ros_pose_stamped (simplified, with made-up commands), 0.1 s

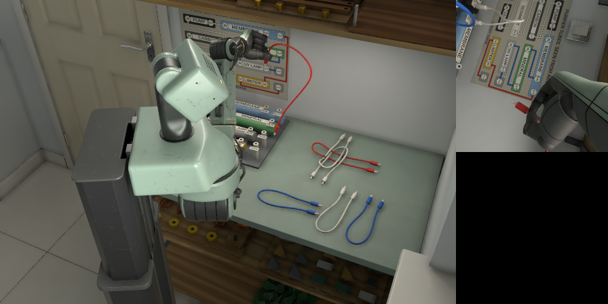R 291 754 380, 87 22 -44, -23 97 3, 0, tips 24 47 129, 25 63 130, 8 54 75, -13 51 67. Base. Camera 136 -785 1249, -1 76 -65, 100 -3 -4
pose: {position: {x: 0.2905, y: 0.7540, z: 0.3804}, orientation: {x: -0.091, y: 0.844, z: 0.072, w: 0.524}}
gripper: {position: 0.0000}
thumb: {thumb_x: 0.0239, thumb_y: 0.0471, thumb_z: 0.1288}
index: {index_x: 0.0253, index_y: 0.0626, index_z: 0.1303}
middle: {middle_x: 0.0080, middle_y: 0.0538, middle_z: 0.0754}
ring: {ring_x: -0.0134, ring_y: 0.0514, ring_z: 0.0674}
base: {forward: 0.0000, left: 0.0000, turn_left: 0.000}

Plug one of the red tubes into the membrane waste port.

pose: {position: {x: 0.2878, y: 0.7559, z: 0.3780}, orientation: {x: -0.132, y: 0.844, z: 0.083, w: 0.513}}
thumb: {thumb_x: 0.0267, thumb_y: 0.0702, thumb_z: 0.1134}
index: {index_x: 0.0301, index_y: 0.0414, index_z: 0.1149}
middle: {middle_x: 0.0080, middle_y: 0.0544, middle_z: 0.0748}
ring: {ring_x: -0.0134, ring_y: 0.0514, ring_z: 0.0675}
